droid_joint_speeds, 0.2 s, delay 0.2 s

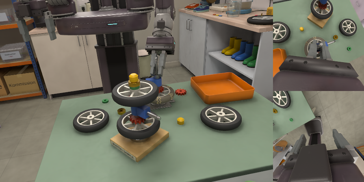R joints -6 5 19 122 0 33 7, 349 -156 261, 0 0 -100, 0 -100 0, 94. L joints 30 6 69 104 137 40 1, 393 267 127, 63 -14 -76, -23 -97 -1, 16. Torso joints 780. Camera 1057 308 394, -88 -16 -45, -13 99 -9

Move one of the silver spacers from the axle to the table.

[0.00, 0.00, 0.00, 0.00, 0.00, 0.00, 0.00, 0.00, -0.01, -0.11, -0.09, 0.13, -0.06, -0.05, 0.08, 0.89, 0.000]
